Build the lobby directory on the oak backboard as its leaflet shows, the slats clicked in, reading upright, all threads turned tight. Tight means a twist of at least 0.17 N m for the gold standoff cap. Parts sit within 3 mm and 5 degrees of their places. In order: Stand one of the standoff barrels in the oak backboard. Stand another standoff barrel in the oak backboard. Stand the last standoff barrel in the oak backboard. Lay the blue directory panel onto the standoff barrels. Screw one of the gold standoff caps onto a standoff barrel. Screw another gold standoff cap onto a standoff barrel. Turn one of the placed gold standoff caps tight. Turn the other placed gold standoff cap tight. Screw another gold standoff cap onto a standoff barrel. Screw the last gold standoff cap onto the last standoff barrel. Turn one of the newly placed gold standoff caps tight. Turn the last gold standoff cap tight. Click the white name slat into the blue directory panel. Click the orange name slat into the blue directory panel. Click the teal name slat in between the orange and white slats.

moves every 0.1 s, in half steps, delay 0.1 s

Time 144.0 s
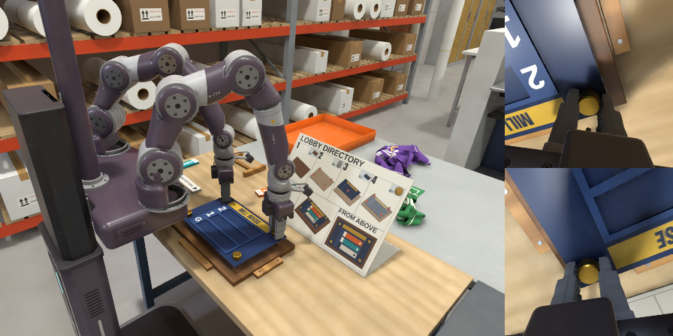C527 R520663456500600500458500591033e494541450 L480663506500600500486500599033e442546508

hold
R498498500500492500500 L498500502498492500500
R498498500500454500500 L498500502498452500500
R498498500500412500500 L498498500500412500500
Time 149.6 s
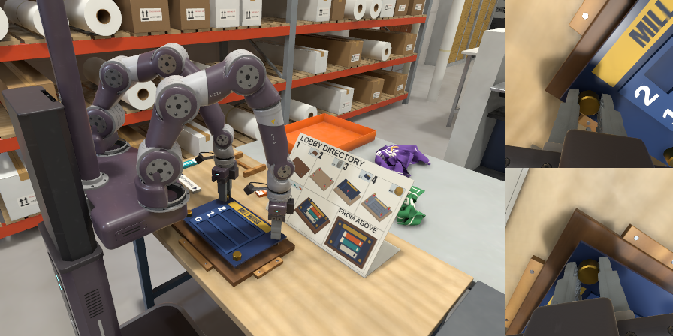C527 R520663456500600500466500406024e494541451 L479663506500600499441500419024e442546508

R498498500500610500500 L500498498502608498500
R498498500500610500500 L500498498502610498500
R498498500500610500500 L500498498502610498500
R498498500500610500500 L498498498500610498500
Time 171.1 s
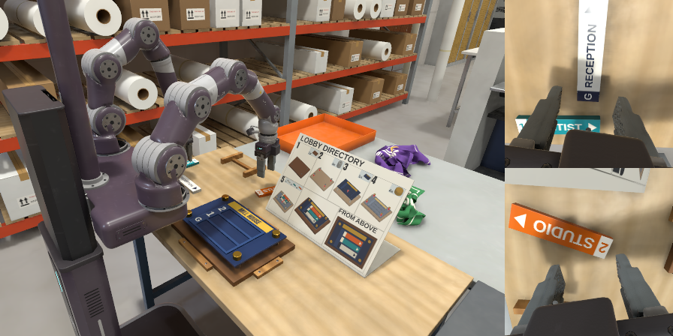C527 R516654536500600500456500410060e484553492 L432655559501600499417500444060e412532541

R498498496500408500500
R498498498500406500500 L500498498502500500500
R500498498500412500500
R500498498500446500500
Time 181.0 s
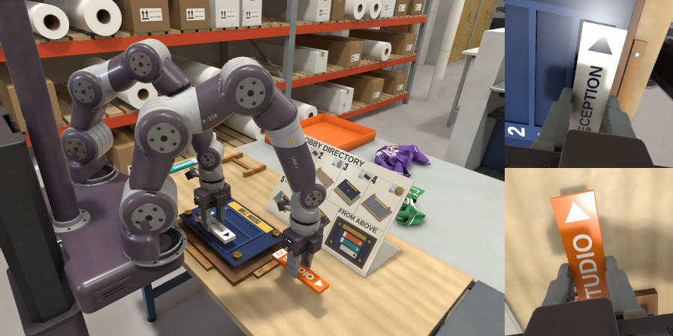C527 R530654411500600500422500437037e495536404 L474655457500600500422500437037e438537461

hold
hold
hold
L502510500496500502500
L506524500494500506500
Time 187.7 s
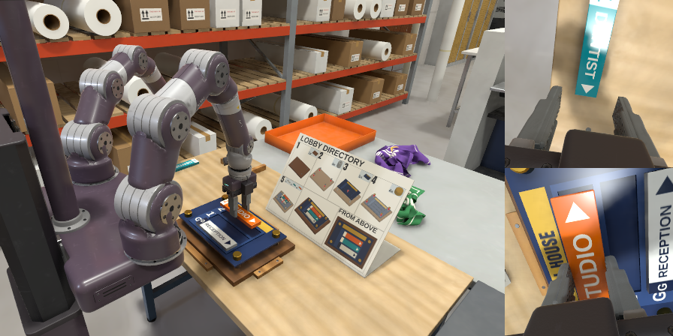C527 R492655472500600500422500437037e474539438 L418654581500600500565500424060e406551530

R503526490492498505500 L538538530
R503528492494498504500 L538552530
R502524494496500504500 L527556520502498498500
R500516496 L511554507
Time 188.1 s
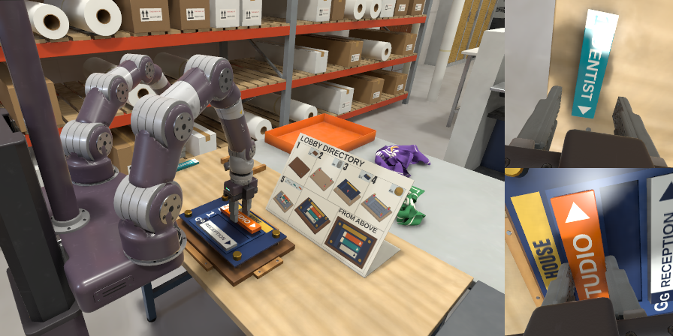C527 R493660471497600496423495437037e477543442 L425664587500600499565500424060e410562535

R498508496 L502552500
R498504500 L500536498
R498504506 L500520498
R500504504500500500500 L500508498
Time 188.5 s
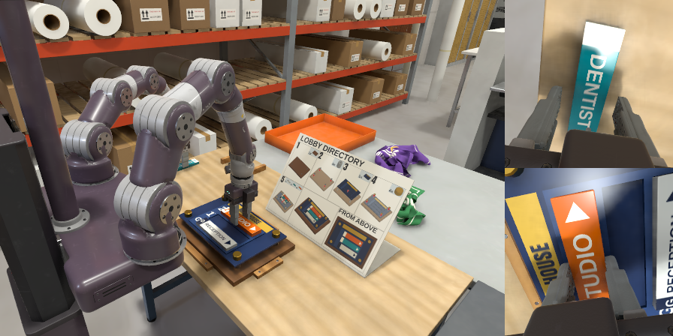C527 R492662471497600496423495437037e477544443 L426673587501600500566500425060e411569538

R500504502506500498500
R500504500508500497500
R498508498506500498500
R498516498
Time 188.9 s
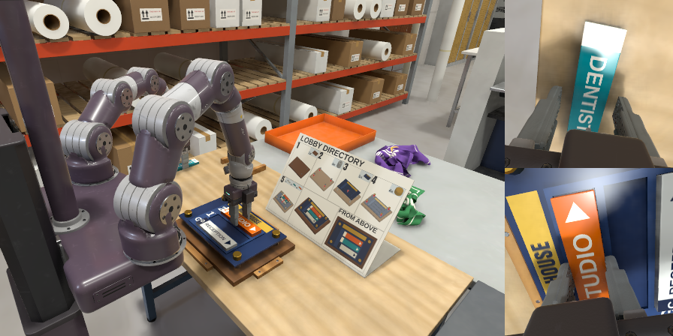C527 R492662471500600500423499437037e476544442 L426674587501600500566500425060e411569538

R500526496
R500526498
R500524498
R500516498
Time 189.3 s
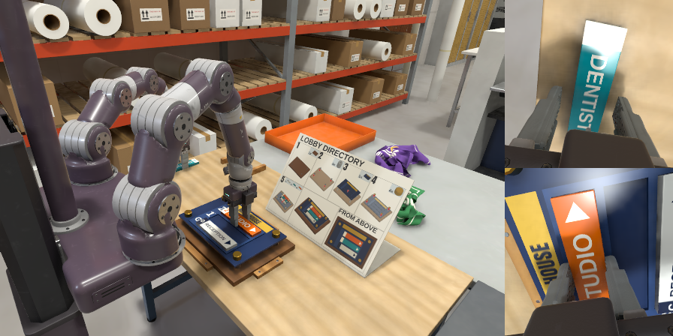C527 R492663471500600500423500437037e477544442 L425674587501600500566500425060e411569538

R498508498
R498506498
hold
hold
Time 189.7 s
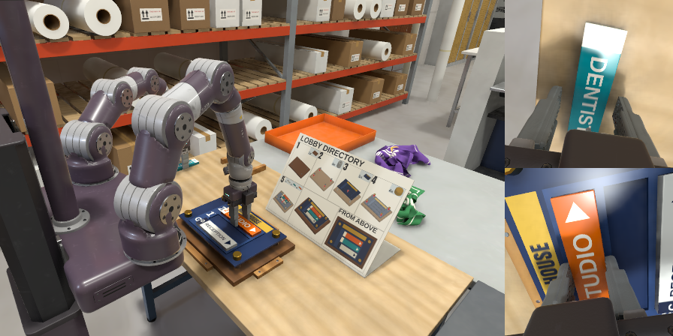C527 R492663471500600500423500437037e476544442 L426674587501600500566500425060e411569538

hold
hold
hold
L502498498
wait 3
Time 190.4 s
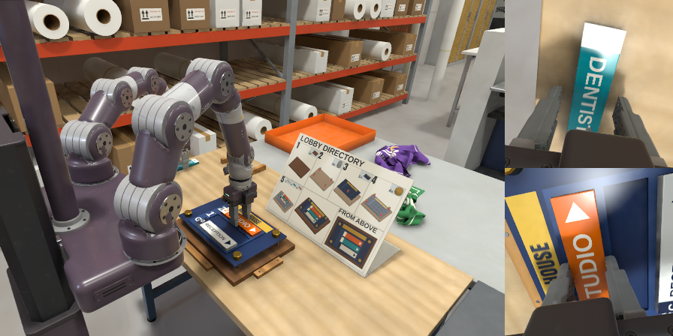C527 R492663471500600500423500437037e476544442 L426674587501600500566500425060e411569538

R500500498
R500496498
R498494498
L500498496
hold
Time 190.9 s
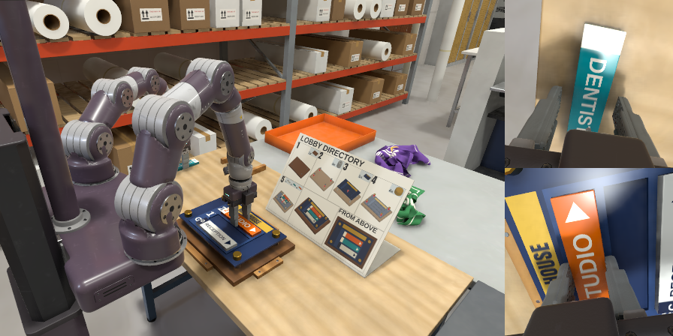C527 R492663471500600500423500437037e476544441 L426674587501600500566500425060e411569538

hold
R500496498500500500515 L500496498500500500460
R500498498 L500496498500500500460
L500498498500500500461
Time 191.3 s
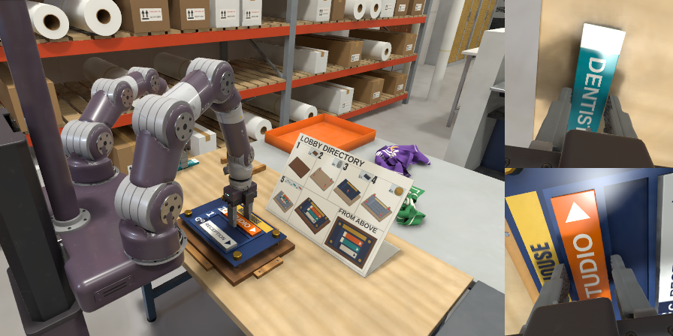C527 R492662471500600500423500437052e476543441 L426674587501600500566500425037e411569538

hold
L500498496
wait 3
R505476490 L500472498
R515456477 L500442496
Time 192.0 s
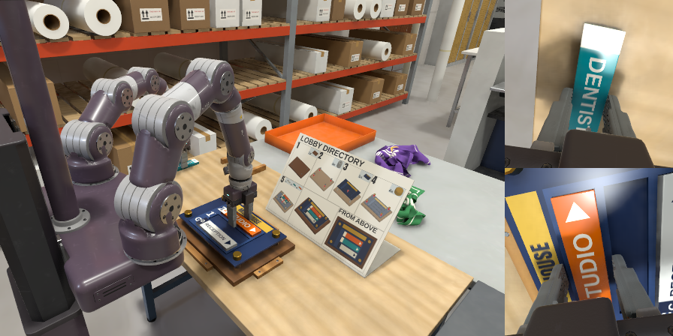C527 R493662471500600500423500437052e476542440 L426674587501600500566499425037e411567537

R533458452 L503418486
R552472430 L510410471
R563486420 L524432444500486500500
R565496418 L537462419498472500500
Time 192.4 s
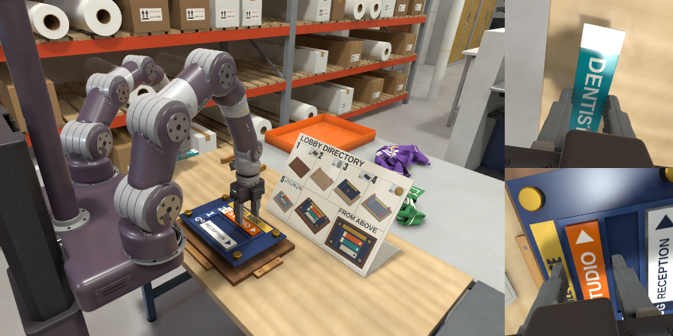C527 R501654460500600501423500437052e480536430 L428657583501600501567500426037e411553530

R565500418 L542484405498468500500
R563500420 L544494403498468500500
R563498418 L544498401498466500500
R565498418 L543498399498466500500
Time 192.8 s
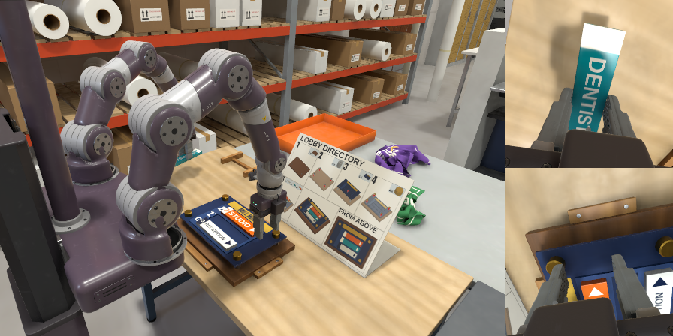C527 R515654443499600501423500437052e488536420 L437654564500600501583501444037e417544519

R565500418 L544498401498466498500
R565500418 L544498401498466498500
R563500418 L544498401498466498500
R561500422 L542498403498466498500
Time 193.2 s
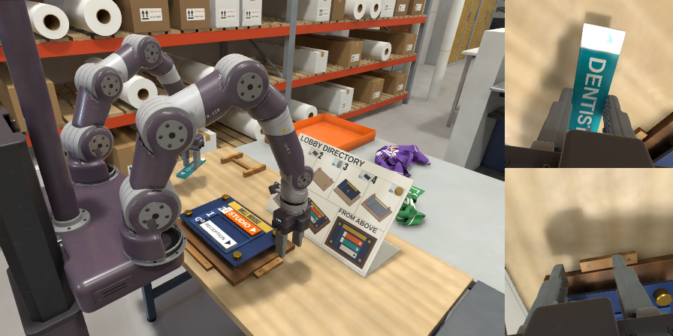C527 R529654426499600501423500437052e496538410 L447654543500600502594501467037e422539507

R552498432 L542500401496466500500
R539498447 L542500401496466500500
R522498470 L544498403498466498500
R507500489 L542498403498466498500
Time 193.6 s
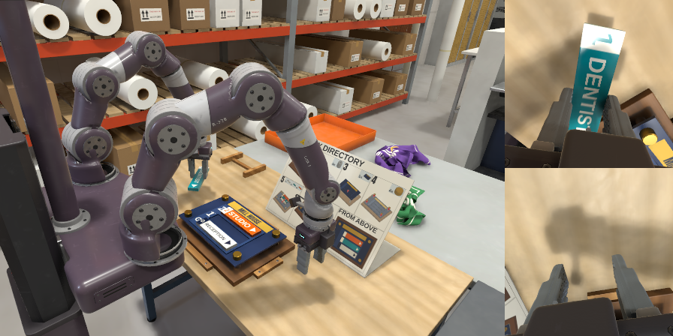C527 R539654413499600501423500437052e500540404 L457654522499600501600501492037e428536496

L542498403498466498500
L542500403498466498500
L544500403498466498500
L544498401496466498500
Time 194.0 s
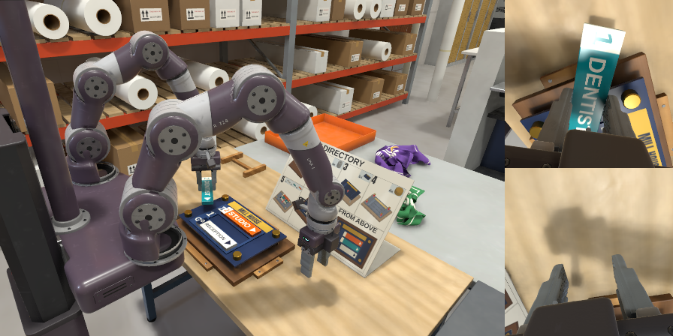C527 R540654412500600500423500437052e500540404 L466654501499600502598500518037e434536484

L542498403496468498500
L542498403498466498500
L542498403498466498500
L542498405498466498500
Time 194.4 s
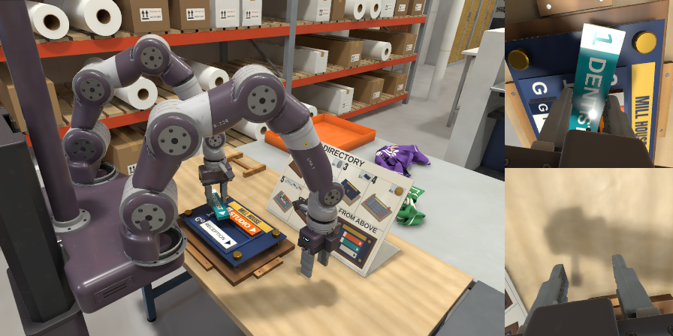C527 R540654412500600500423500437052e500540404 L476654480500600501591500542037e439537472

L535498418496466500500
L526498438496468498500
L514500467498480498500
L503500488
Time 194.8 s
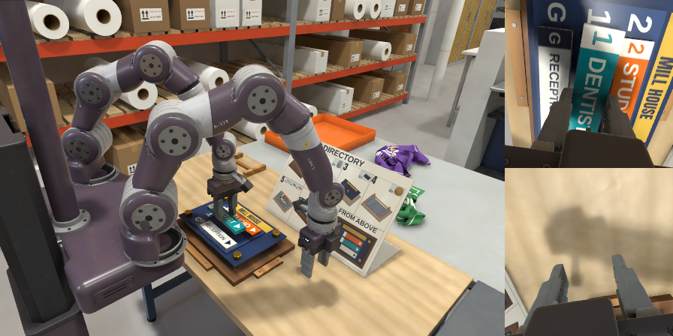C527 R540654412500600500423500437052e500540404 L483653464500600500579500562037e442539465

L498498498
hold
hold
hold
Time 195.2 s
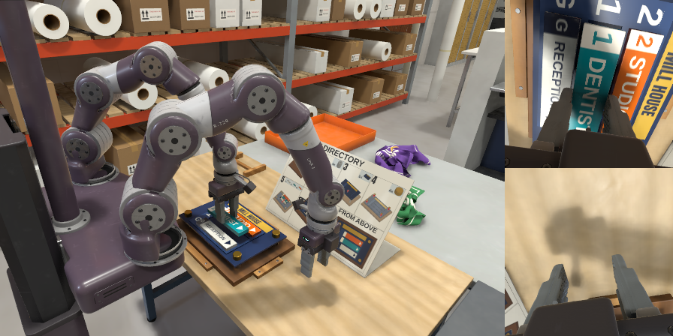C527 R540654412500600500423500437052e500540404 L484653464500600500578500563037e442539465

L496500502
R496496502
hold
L496498500
hold
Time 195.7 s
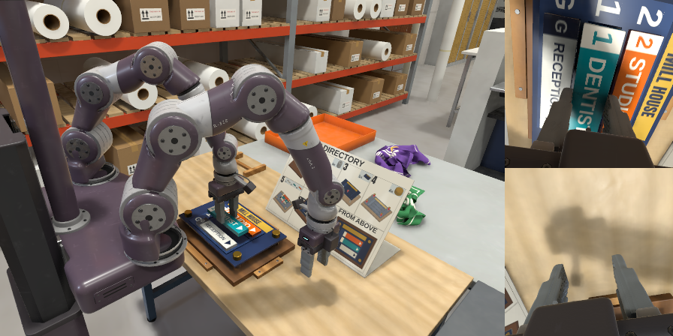C527 R540654412500600500423500437052e500539404 L483654464500600500578500563037e442539465

hold
L500514504
L502528506
L502528504500498500500
L500522502
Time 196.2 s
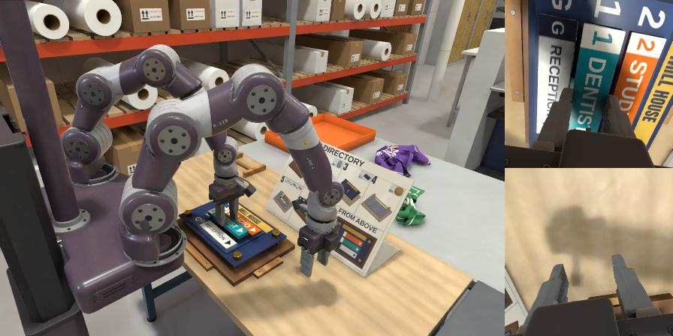C527 R540654412500600500423500437052e500539404 L484658465499600500578500563037e445543465

L498514500
L496508500
L498502498
L498500498
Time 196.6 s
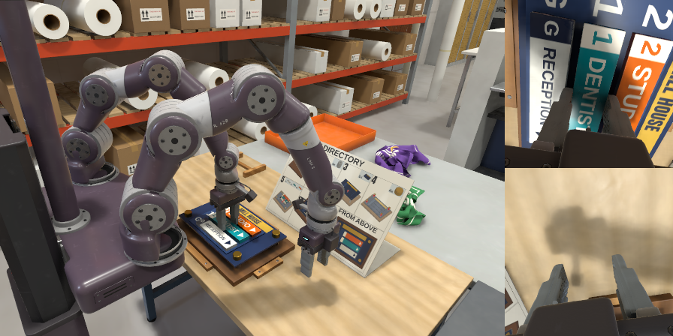C527 R540654412500600500423500437052e500539404 L484661465500600500577500563037e446544465

L496500500
L494498502500502500500
L496498502
L498500504498498500500
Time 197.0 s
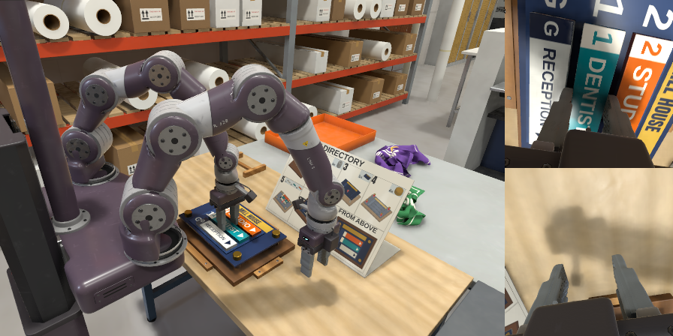C527 R540654412500600500423500437052e500539404 L484661465500600500578500563037e446544465

L500500502
L500498498500502498500
L500500498500502498500
L498500498500498500500
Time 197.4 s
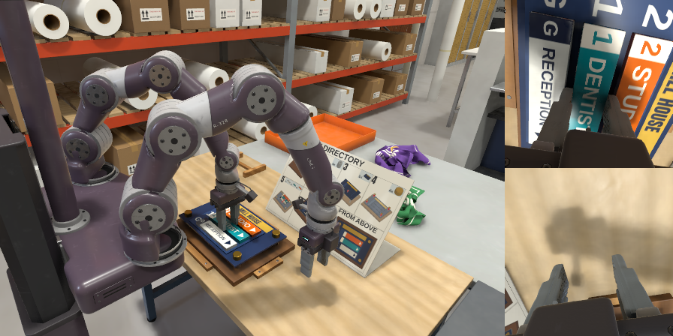C527 R540654412500600500423500437052e500539404 L484661465500600500578500563037e446544465

L496500498
L496502500
hold
hold
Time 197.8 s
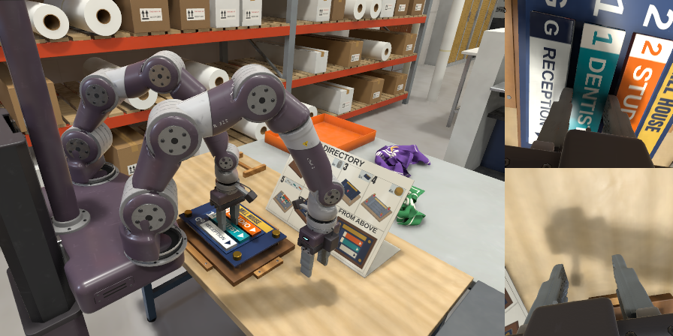C527 R540654412500600500423500437052e500539404 L484661465499600500577500564037e446544465

hold
L498500502500502498510
L498496502500502498508
L496492500
L496486500
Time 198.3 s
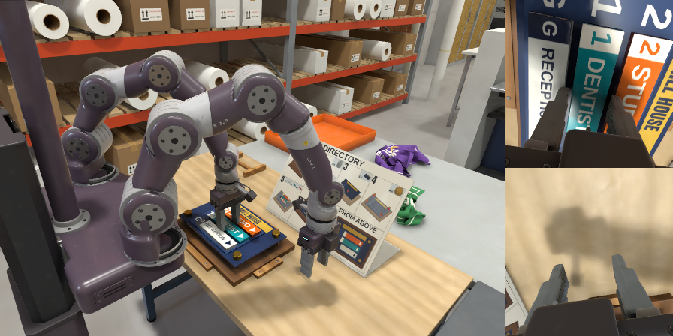C527 R540654412500600500423500437052e500540404 L484661465500600500578500563045e445544465

hold
L498496500
L498498500500500500471
hold
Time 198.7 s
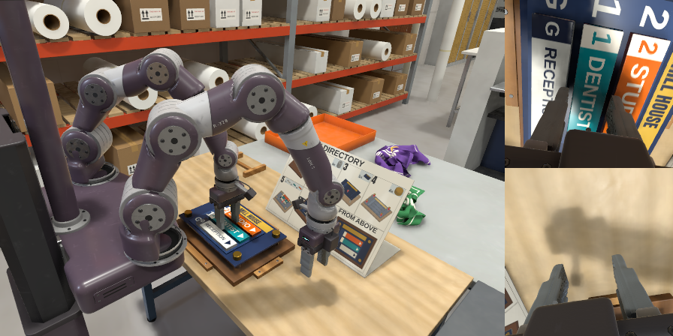C527 R540654412500600500423500437052e500539404 L484659465500600500578500563017e445543465

L498498500
hold
L498500500
L498506500
L498514500
L498520500
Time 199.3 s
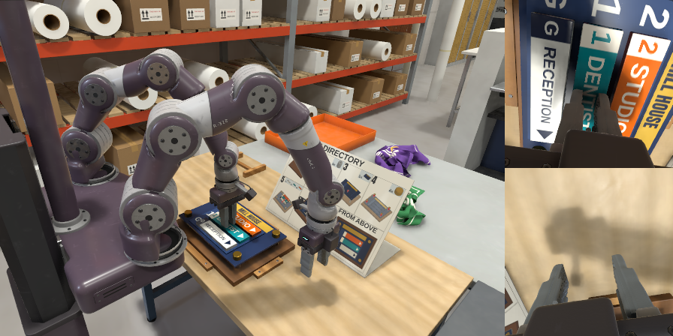C527 R540654412500600500423500437052e500539404 L484661465500600500578500563016e446544465

L496522500
L496524500
hold
L498514500
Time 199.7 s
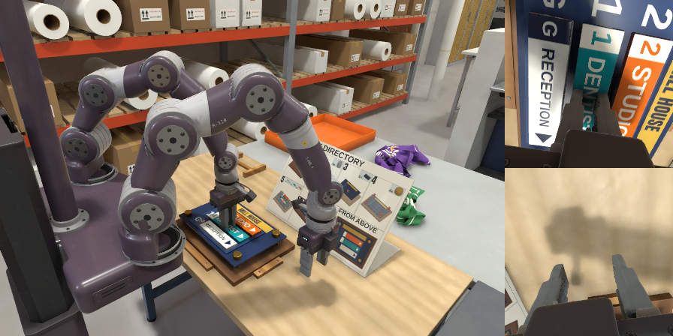C527 R539654412500600500423500437052e500540404 L484661465500600500578500563016e446545465

L496504500
hold
hold
hold
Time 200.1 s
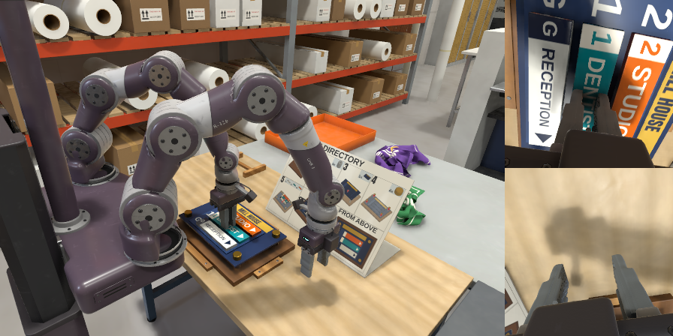C527 R540654412500600500423500437052e500540404 L484661465500600500578500563016e446544465

hold
R498498500500500500540 L498478500
R498498500500500500540 L492452499500500500540
R496498500500500500524 L472432500500500500540
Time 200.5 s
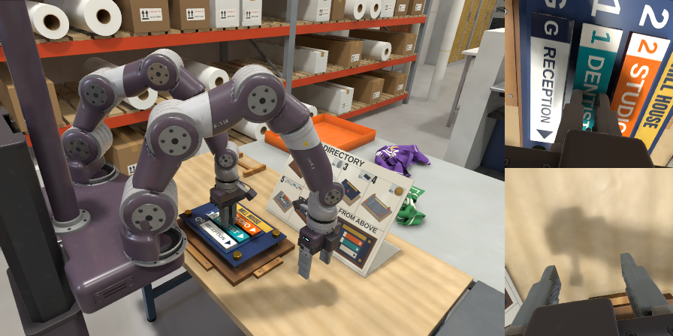C527 R540654412500600500423500437092e500540404 L484656465500600500578500563022e443541465

L450424501500500500540
L440420502500500500540
L444426502500500500533
L464454500
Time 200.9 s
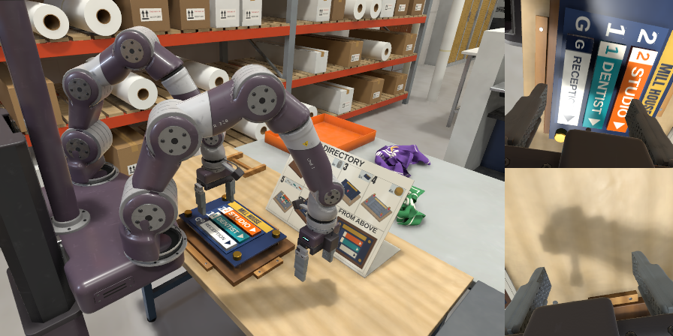C527 R540654412499600500423500437094e500540404 L473640465501600500578499563094e428528466

L486484501
hold
hold
hold
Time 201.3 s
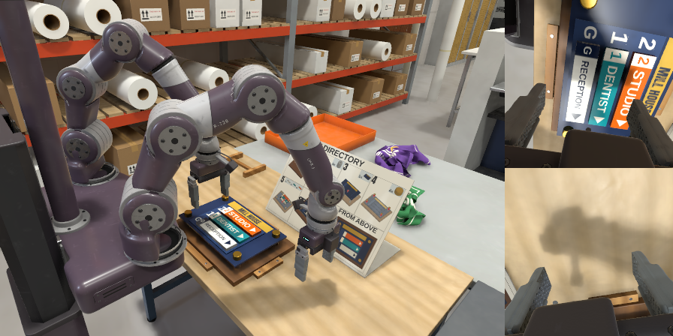C527 R540654412499600500423500437094e500540404 L472638465500600500578500563094e426527466

hold
hold
hold
hold
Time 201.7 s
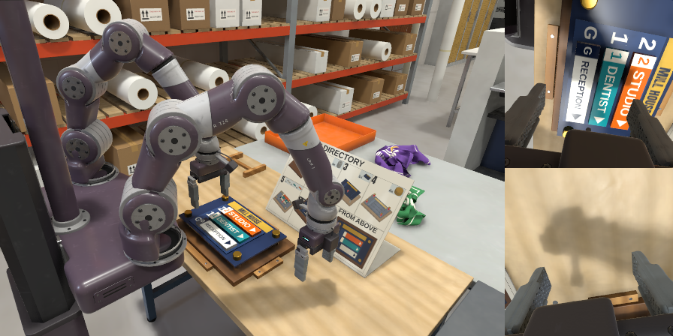C527 R540654412500600500423500437094e500540404 L471638465500600500578500563094e426527466

hold
hold
hold
hold
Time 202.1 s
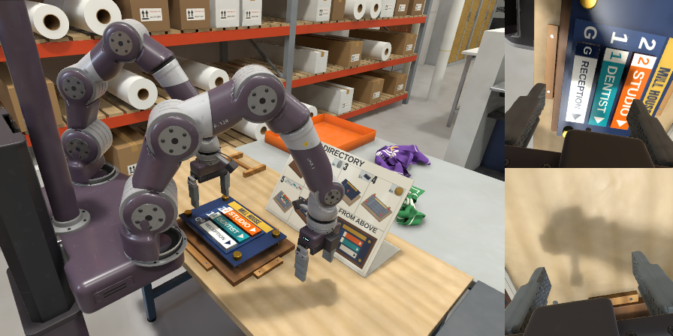C527 R540654412500600500423500437094e500540404 L471638465500600500578500563094e426527466

hold
hold
hold
hold
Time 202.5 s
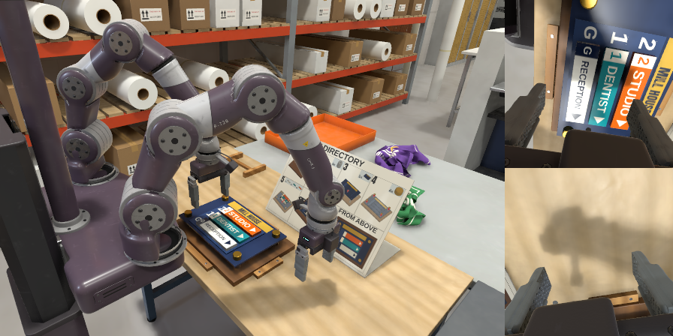C527 R540654412500600500423500437094e500540404 L471638465500600500578500563094e426527466

done
